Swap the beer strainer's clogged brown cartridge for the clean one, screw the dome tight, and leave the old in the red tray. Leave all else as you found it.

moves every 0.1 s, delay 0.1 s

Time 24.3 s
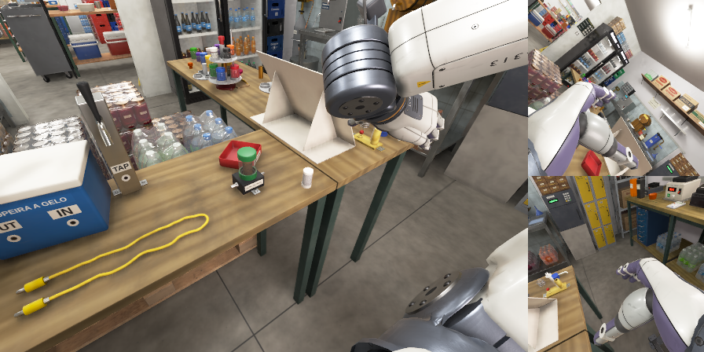C540 R559548346510570571599499487096t515488623i521606624m504606625r487607622l472604602e593484281 L402523331584485552554517417096t515512623i521394624m504394625r487393622l472396602e387594228 E465539

hold
R500498500 L500498500
R500494500e500494500 L500494500e500494500
R500488500e500487501 L500487500e500487500
R500482500e500480501 L500481500e500481500
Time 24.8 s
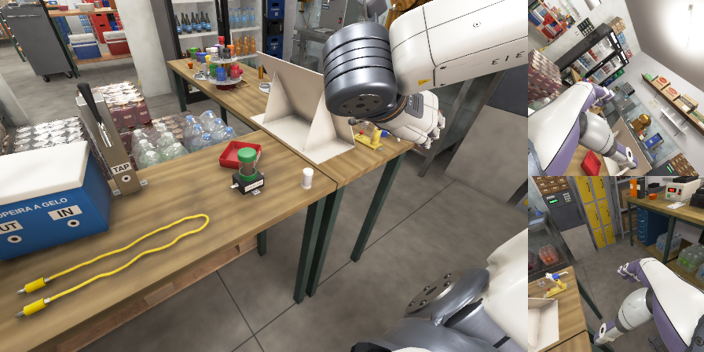C540 R559548346510570571599499487096t515488623i521606624m504606625r487607622l472604602e594484281 L402523331584485552554517417096t515512623i521394624m504394625r487393622l472396602e386593228 E465539

R500477500e500478499 L500477500e500478500
R500472500e501478496 L500472500e499474502
R500474500e501479497 L500474500e499476501
R500479500e500479500 L500479500e500479500
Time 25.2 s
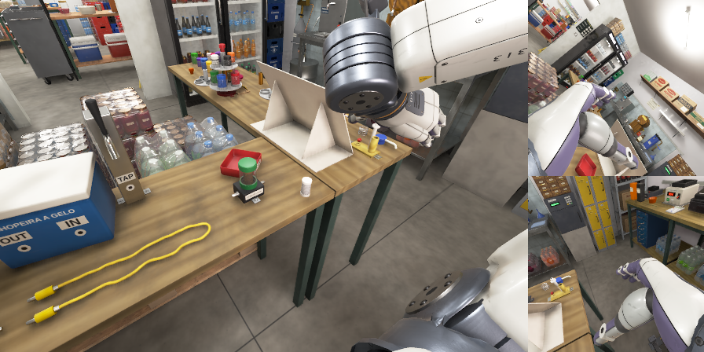C540 R559546346510570571599499487096t515488623i521606624m504606625r487607622l472604602e594484280 L402521331584485552554517417096t515512623i521394624m504394625r487393622l472396602e386592229 E465539

R500480500e500479501 L500481500e500480499
R500479500e500479500 L500479500e500479500
R500478500e500479499 L500478500e500478500
R500479500e500479500 L500479500e500479500
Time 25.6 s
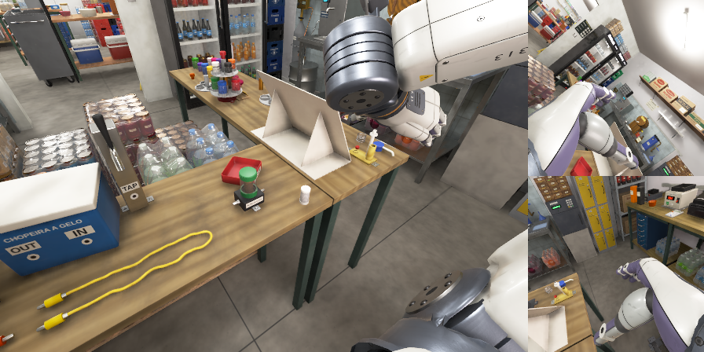C540 R559546346510570571599499487096t515488623i521606624m504606625r487607622l472604602e594485280 L402521331584485552554517417096t515512623i521394624m504394625r487393622l472396602e386593228 E465539

R500480500e500479501 L500481500e500480499
R500480500e500479501 L500481500e501480499
R500478500e500478500 L500478500e500478500
R500477500e500478500 L500476500e500477501
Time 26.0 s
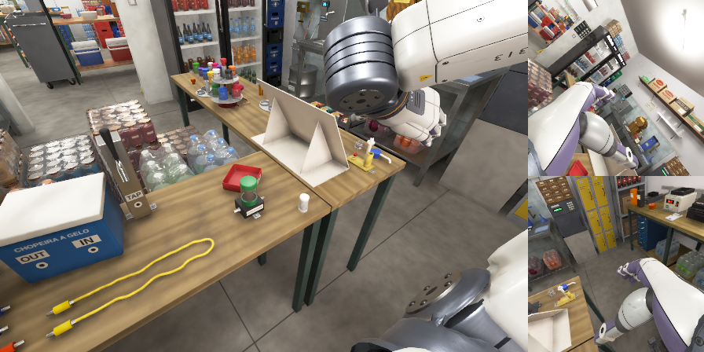C540 R559547346510570571599499487096t515488623i521606624m504606625r487607622l472604602e594484280 L402522331584485552554517417096t515512623i521394624m504394625r487393622l472396602e386592228 E465539

R500478500e500478500 L500478500e500478500
R500479500e500478500 L500479500e500479500
R500480500e500478501 L500480500e500479499
R500481500e499478502 L500481500e501480499
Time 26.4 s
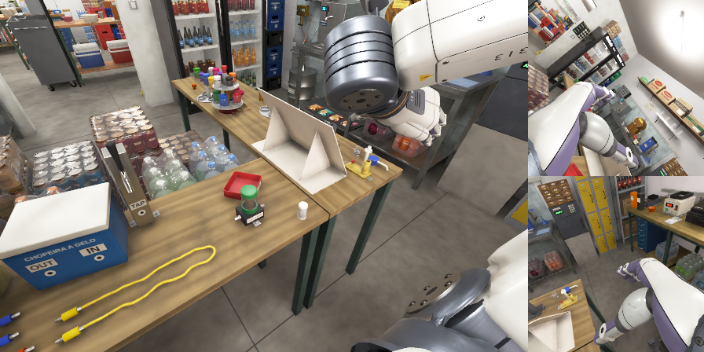C540 R559547346510570571599499487096t515488623i521606624m504606625r487607622l472604602e594484280 L402522331584485552554517417096t515512623i521394624m504394625r487393622l472396602e386592228 E465539

R500485500e499479504 L500485500e502483498
R500492500e499487503 L500491500e501490499
Re499495501 L500497500
hold
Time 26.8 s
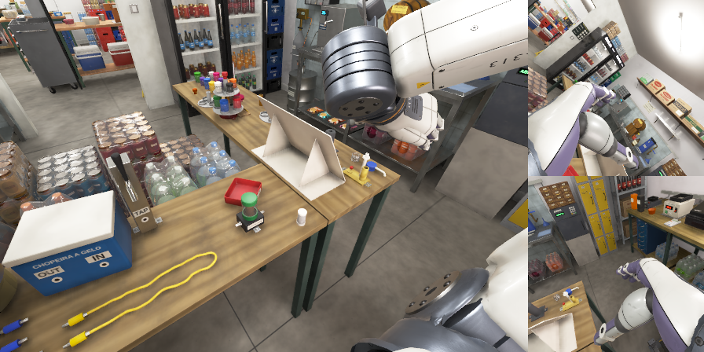C540 R559549346510570571599499487096t515488623i521606624m504606625r487607622l472604602e593484281 L402524331584485552554517417096t515512623i521394624m504394625r487393622l472396602e386594228 E465539

hold
hold
hold
B500498499
B500491497
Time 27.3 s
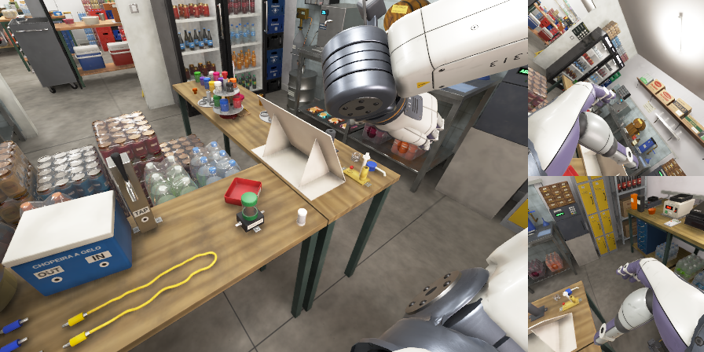C540 R559548346510570571599499487096t515488623i521606624m504606625r487607622l472604602e593484281 L402523331584485552554517417096t515512623i521394624m504394625r487393622l472396602e387594228 E465539

B500479494
B500467490
B500456486
B501448483
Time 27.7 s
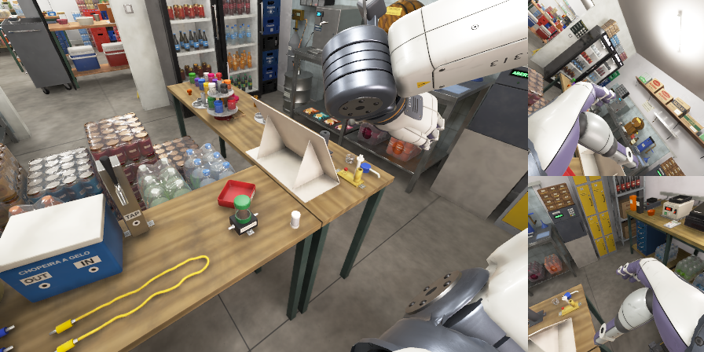C539 R559548346511569571599498487096t515488623i521606624m504606625r487607622l472604602e595484282 L402524331584485552554517417096t515512623i521394624m504394625r487393622l472396602e388594229 E465539

B502441481
B502436480
B503432479
B505432478
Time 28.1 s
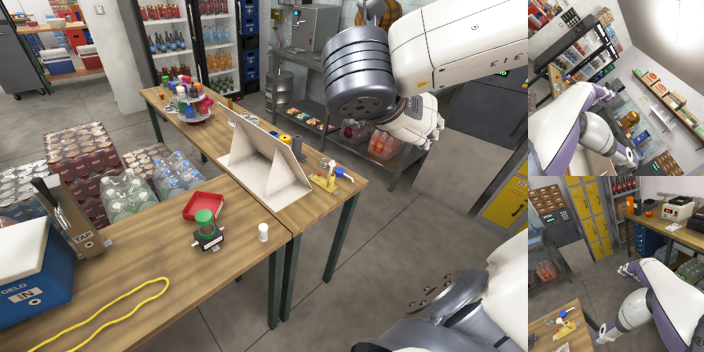C540 R559548346510570571599499487096t515488623i521606624m504606625r487607622l472604602e597484283 L402523331584485552554517417096t515512623i521394624m504394625r487393622l472396602e390594231 E465539

B506435479
B506438480
B506444482
B506451484
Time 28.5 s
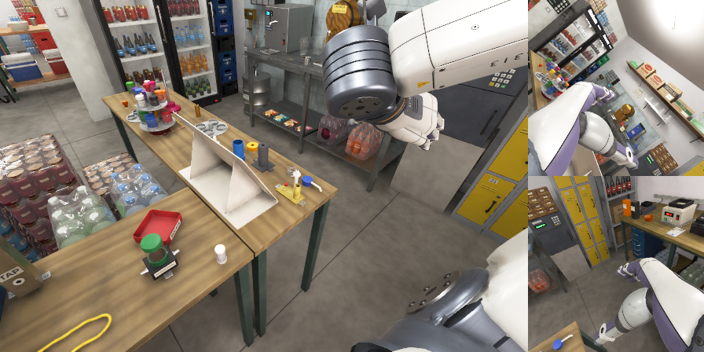C540 R559549346510570571599499487096t515488623i521606624m504606625r487607622l472604602e596484282 L402523331584486552554516417096t515512623i521394624m504394625r487393622l472396602e388593230 E465539

B506461487
B505471490
B503483494
hold
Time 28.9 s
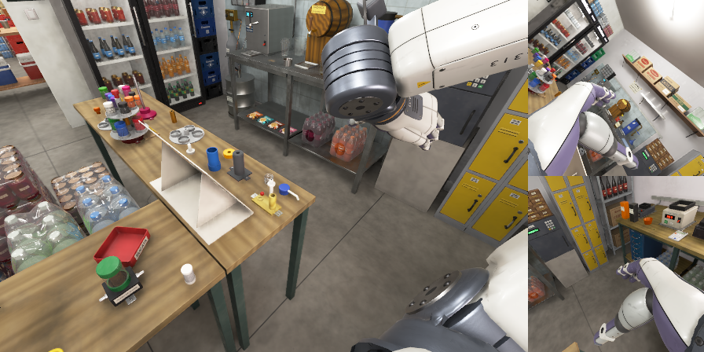C540 R559549346510570571599499487096t515488623i521606624m504606625r487607622l472604602e593484280 L402523331584486552554516417096t515512623i521394624m504394625r487393622l472396602e386593227 E465539

hold
hold
hold
hold
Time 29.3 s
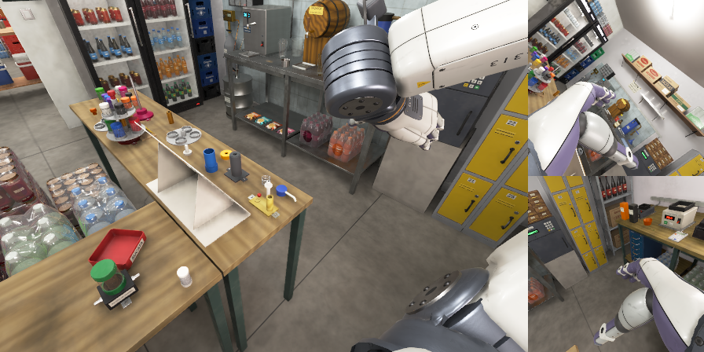C539 R559548346510570571599499487096t515488623i521606624m504606625r487607622l472604602e594484281 L402523331584485552554517417096t515512623i521394624m504394625r487393622l472396602e387594228 E465539

B500500500
E510502
E534506
E568513
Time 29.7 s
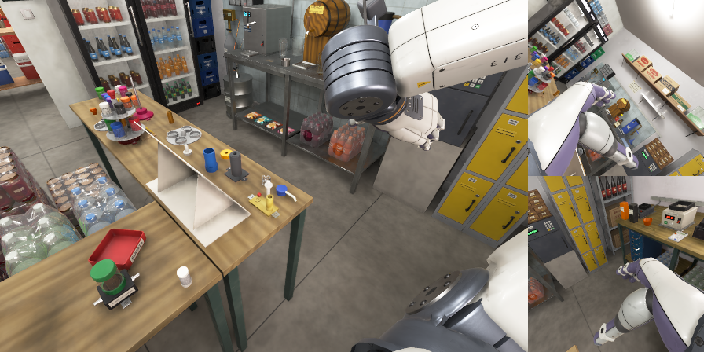C540 R560548346511570571599499486096t515488623i521606624m504606625r487607622l472604602e593484280 L403523332584486552553516417096t515512623i521394624m504394625r487393622l472396602e386593228 E466539

E600519
E621523
E625523
E611521
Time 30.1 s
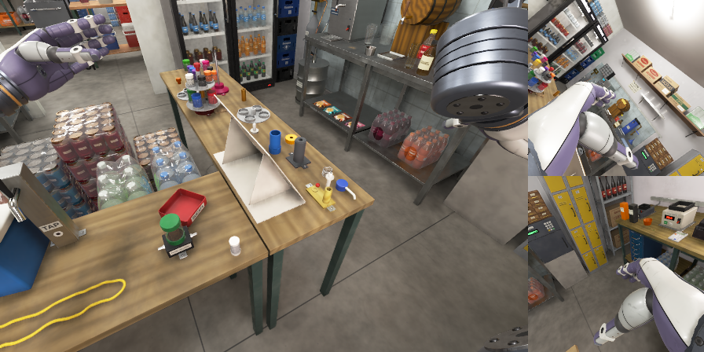C544 R604546313539570560585499447096t515488623i521606624m504606625r487607622l472604602e608482240 L455521364598485513515517403096t515512623i521394624m504394625r487393622l472396602e398591277 E490544

E581515
L499500500
hold
hold
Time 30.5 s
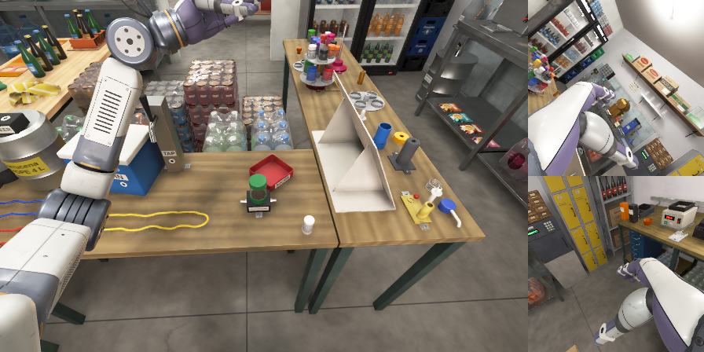C548 R628545276557570544562499422096t515488623i521606624m504606625r487607622l472604602e607481205 L504520373597485479482517403096t515512623i521394624m504394625r487393622l472396602e421590310 E509547

hold
hold
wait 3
Li501500500r500507501l500501500
Li502500500m501500500r500533498l502518507
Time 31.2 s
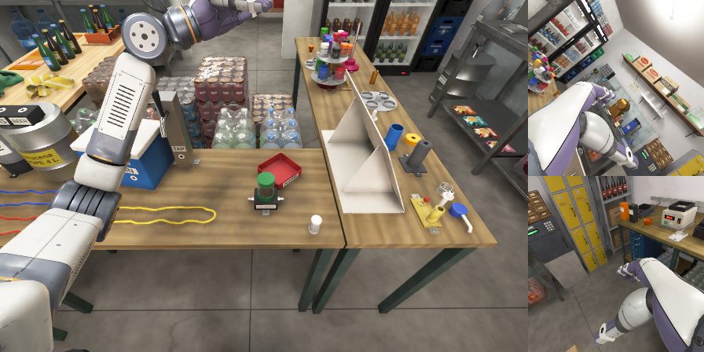C548 R628545274557570543561499421096t515488623i521606624m504606625r487607622l472604602e607481203 L506520373596485478481517403096t515512623i521394624m504394625r487393622l472396602e422590311 E510548

Lm502500500r502561474l505549500
Li502500500r502555453l507563475
Lr504531452l505544455
Lr502506471l503516461
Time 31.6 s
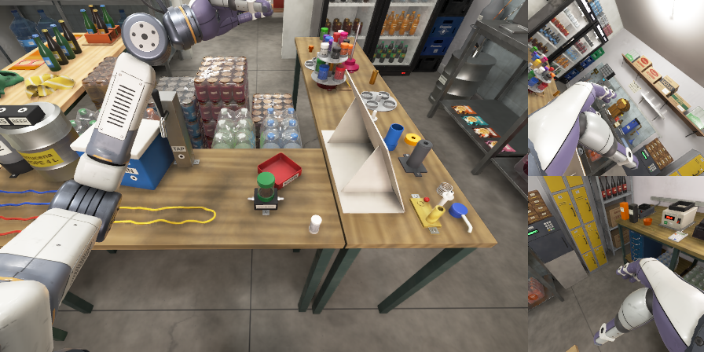C548 R628545274557570543561499421096t515488623i521606624m504606625r487607622l472604602e607481203 L506520373596485478481517403096t515512623i523395624m506394625r490457587l477456593e422590311 E510548

Lr500501488l501501481
Lr500500494l501500493
Ll501500495
Ri501500500r500494501l500499500 Ll500499497
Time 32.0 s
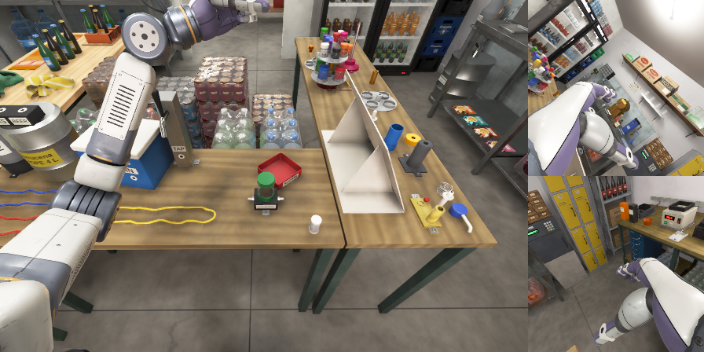C548 R628545274557570543561499421096t515488623i521606624m504606625r487607622l472604602e607481203 L506520373596485478481517403096t515512623i524395624m506394625r490460567l479462562e422590311 E510548

Ri502500500m501500500r500467498l502482507
Rm502500500r502438474l505451500
Ri502500500m502500500r502444453l507437475
Rr503469452l505456455
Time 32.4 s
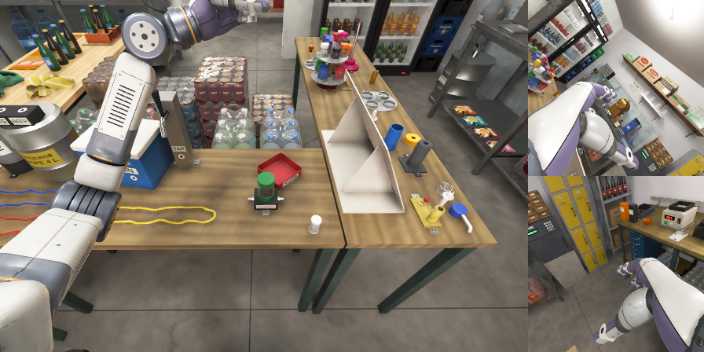C548 R628545274557570543561499421096t515488623i523605624m505606625r487556609l474569608e607481203 L506520373596485478481517403096t515512623i524395624m506394625r490460566l478461560e422590311 E510548

Rl503483458
Rl500499479
Rl501500496
R500500501501501501500t500510501i500486501m500489500r500500496l501501498 L500501500501500501500t500490501i500514501m500511500
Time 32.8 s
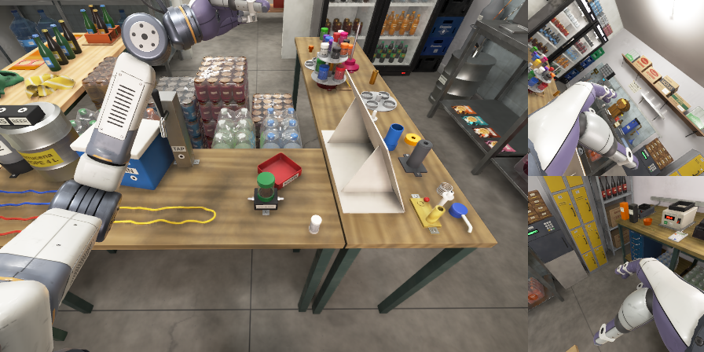C548 R628545274557570543561499421096t515488623i524605624m506606625r490540570l478538562e607481203 L506520373596485478481517403096t515512623i524395624m506394625r490460566l478461560e422590311 E510548

R499500504502502503500t500512501i500485501m500488500e508505502 L500504499502500503500t500488501m500512500
R497502506504503507500t500513501i500487500m500488500l500501498e516512502 L499510499505500507500t500492501i500506500m500512500
R495506505507505511500t500512500i500489500m500488500l500500499e521516500 L499516499509501512500t500495500i500502500m500505500
R492511504510508515500t500513500i500488500m500488500e519516498 L500522499512501517500t500496500i500502500m500501500
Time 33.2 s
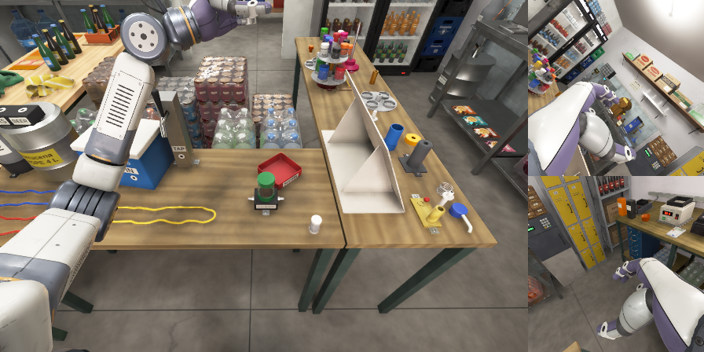C548 R628545276554572544558506419076t515501624i524590625m506594625r490540567l479539560e613484204 L506523373597493477479520404080t515502624i524406625m506406625r490460566l478461560e421589310 E510548

R490513507513510519500t500512500i500489500m500488500 L500528497515502521500t500488501i499507500m500503500r500500498l501500498
R488513509515512522500t500510500i500495500m500494500 L499533497518504523500t500497500i500501500m500502500r500501500l501500500
R487514511516513525500t500504500i500498500m500495500 L499536497519506525500t500501500m500501500r500500501
R487515511515514526500t500503500i500499500m500496500 L500537497520508525500l500500501
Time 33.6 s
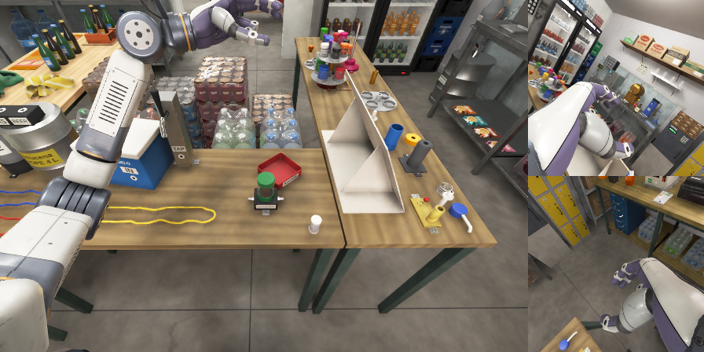C548 R623551279541575552540536416050t515515624i524578625m506581625r490540567l479539560e620492202 L505536372593527476467533412070t515494625i523410626m506409625r490460565l479461559e417586311 E510548

R488515511514514526500t500504499i500496499m500496499r500501499 L501537497520510525500
R488515511514514525500t500501500i500499500m500498500 L501537497520512524500
R487515512513515525500 L501537496520514523500
R486516511512516526500 L502538496519516521500
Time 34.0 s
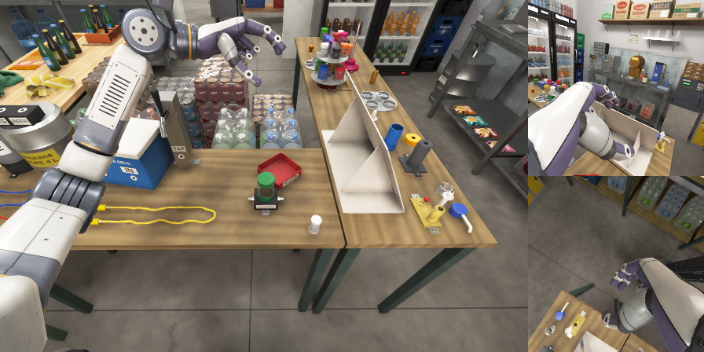C548 R617557284524576561504562421044t515517624i524576625m506577625r490540566l479539560e628503200 L505553370574563476442541429074t515498625i524409626m506409625r490460566l479461560e417583312 E510548

R486516511511517526500 L502539496518518520500
R487516512511516526500 L502539497518520519500
R487515512510516526500 L502539496517522518500
R486515512508517526500 L502539496516523517500
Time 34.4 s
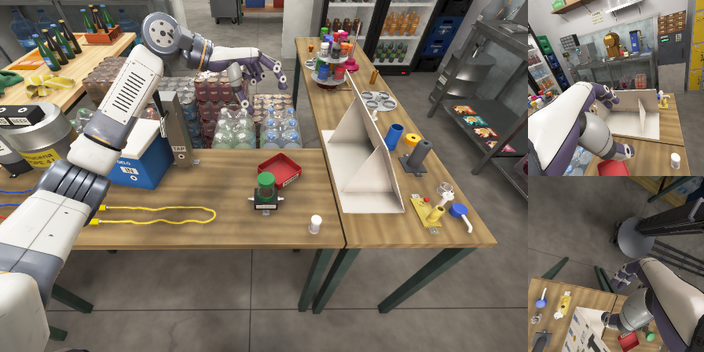C548 R610563289512572568462567436046t515516624i524577625m506577625r490540566l479539560e635517197 L504570369546586480416536459074t515498625i524409626m506409625r490460566l479461560e421580315 E510548

R486516512506517526500 L502539496515525516500
R485516512505517527500 L501539496514527514500
R485516512504517528500 L501540496513528512500
R485516512502518528500 L501541495512529510500
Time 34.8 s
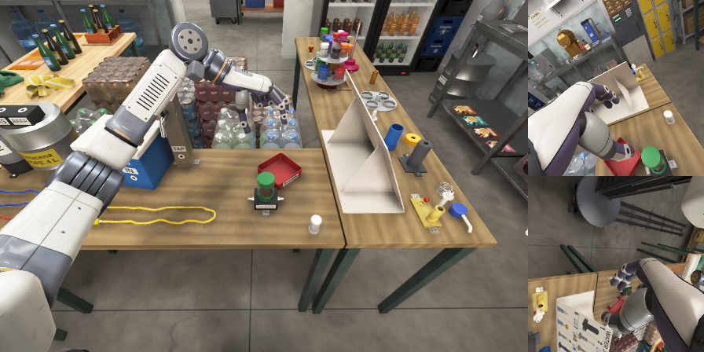C548 R604570295503569573426550455046t515516624i524577625m506577625r490540566l479539560e636524194 L504587368521597487402521499074t515498625i524409626m506409625r490460566l479461560e427579318 E510548

R486516512501517527500e500503497 L501540496510530509500
R485516513500517527500e501504500 L500540496508531508500
R485516513498517527500 L500539497507531506500
R485517514496516528500 L499536497505529504500
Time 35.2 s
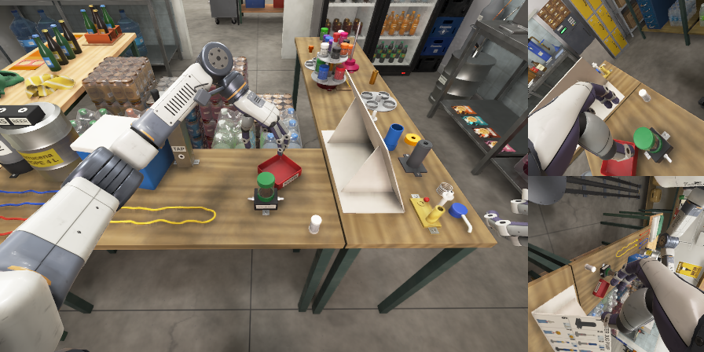C548 R599576299495568574406521475046t515516624i524577625m506577625r490540566l479539560e636526194 L504601366507600494407508536074t515498625i524409626m506409625r490460566l479461560e434579319 E510548

R485517514495516528500 L500530497504524503500
R485517514494516528500 L500523498503519502500
R484517514492515527500 L500515498502513501500
R484517515491515527500 L499508499501508501500
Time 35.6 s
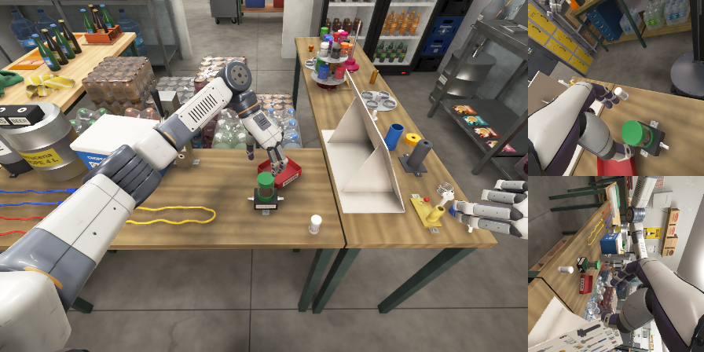C548 R591583306484569570403476501046t515516624i524577625m506577625r490540566l479539560e640534198 L503615365501600500427501569074t515498625i524409626m506409625r490460566l479461560e442579320 E510548

R484517515489514526500 L500504500
R484518515488514526500
R483518516486514525500 L500500500
R483519516484514525500
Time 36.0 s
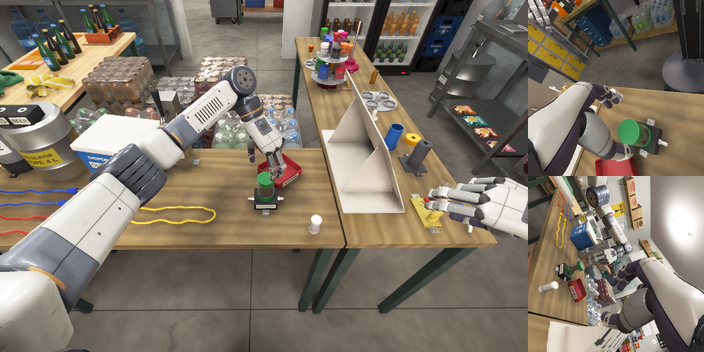C548 R584591312470571563421444526046t515516624i524577625m506577625r490540566l479539560e643543205 L503616365500600500430500572074t515498625i524409626m506409625r490460566l479461560e443578320 E510548

R482519516483514524500
R482519517482514523500
R482519518481514521500
R482520519480514520500
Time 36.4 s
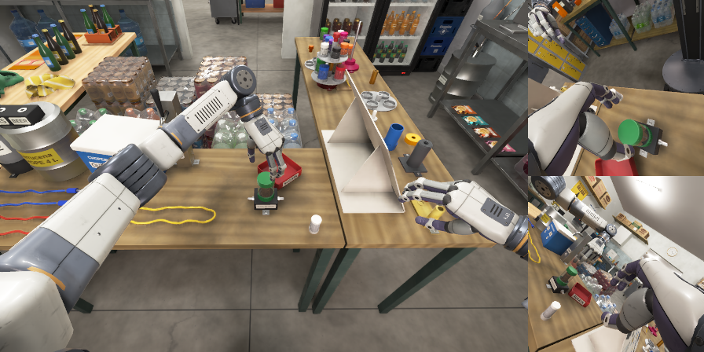C548 R577598317459574554447433551046t515516624i524577625m506577625r490540566l479539560e644551212 L503616365500600500430500572074t515498625i524409626m506409625r490460566l479461560e443578320 E510548

R480520519479514518500
R478521519477515516500
R479521519476516514500e487557515
R479522520476518512500
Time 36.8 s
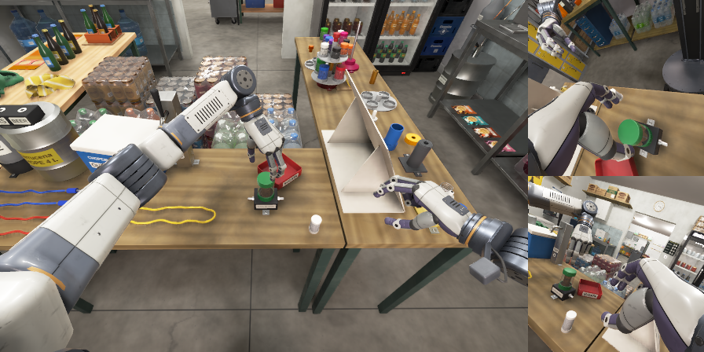C548 R568606325448576540477443578046t515516624i524577625m506577625r490540566l479539560e643564221 L503616365500600500430500572074t515498625i524409626m506409625r490460566l479461560e443578320 E510548

R479522520476519509500
R478523521477520505500
R477523521477521502500
R478521520480520500500
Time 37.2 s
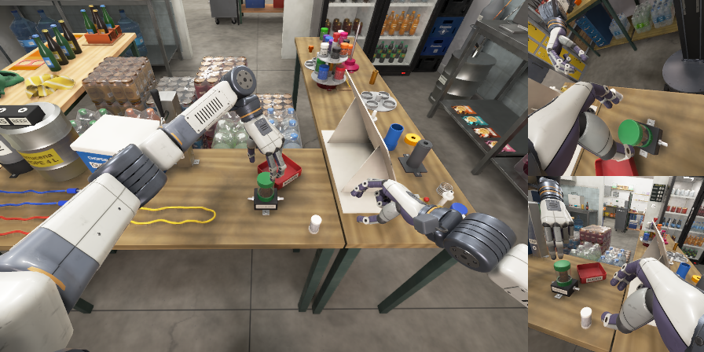C548 R558617333446580526510476596046t515516624i524577625m506577625r490540566l479539560e629596233 L503617365500600500430500572074t515498625i524409626m506409625r490460566l479461560e443579321 E510548

R481518517483517499500
R486514512487513498500
R490510508491510498500
R494506504495506498500
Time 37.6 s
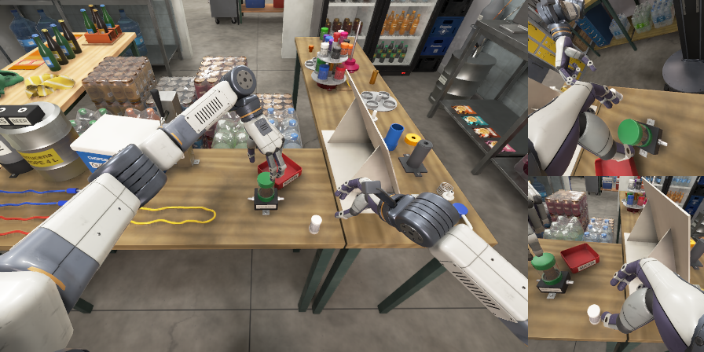C548 R551624339451585519530496595046t515516624i524577625m506577625r490540566l479539560e619605243 L503617365500600500430500572074t515498625i524409626m506409625r490460566l479461560e443578320 E510548

hold
hold
hold
L500503500500504500500t500498500i500501500m500502500
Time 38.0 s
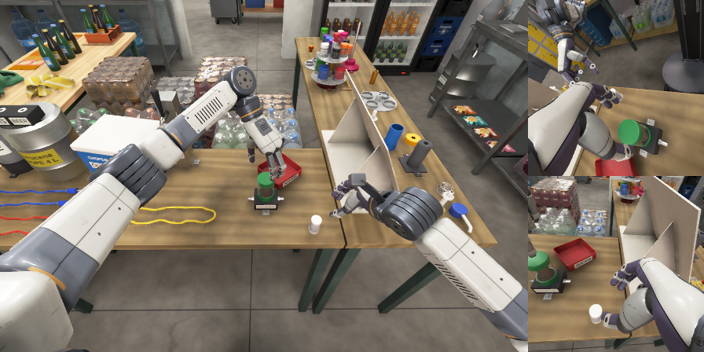C548 R550625340454587518535499594046t515516624i524577625m506577625r490540566l479539560e616607247 L503617365500600500430500572074t515498625i524409626m506409625r490460566l479461560e443579320 E510548

L501506501500509500500t500488500i500506500m500506499r500500498l500500498
L502509502500516500500t500495500i500502500m500503500r500500499l500500499e518488505
L503512503500523500500t501485499i499508500m500508499r500500498l500500498e528480507
L503515505500527500500t500505500i500499500m501498501r500500501l500500501e539478505
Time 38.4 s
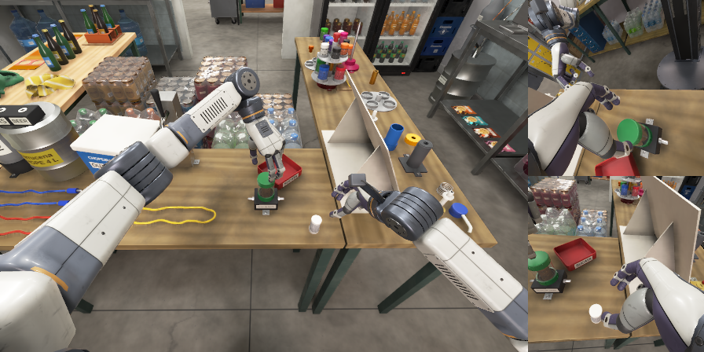C548 R550625340454587518535499594046t515516624i524577625m506577625r490540566l479539560e616607247 L503619366500600500443500582063t515490625i524412626m506413625r490460565l478461559e450574322 E510548

L504516505500528500500i500498500
R500500500 L503515504500525500500
L502512502500520500500m500499500
L500507501501512500500e547483490
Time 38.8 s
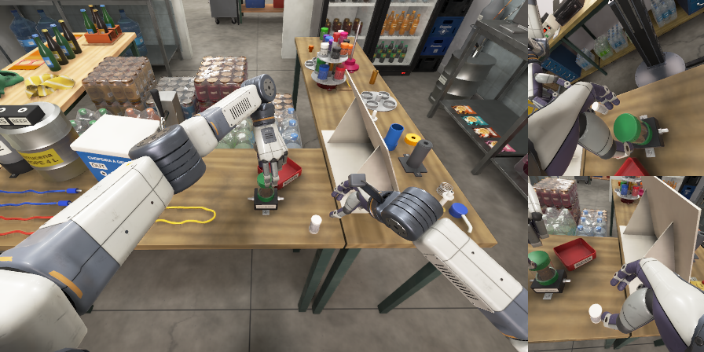C548 R550625340454587518535499594046t515516624i524577625m506577625r490540566l479539560e616607247 L504626367500600499476501597068t515495625i524411626m507411626r490460566l478461560e471566321 E510548

Le526490494
hold
hold
L499501500500500500500
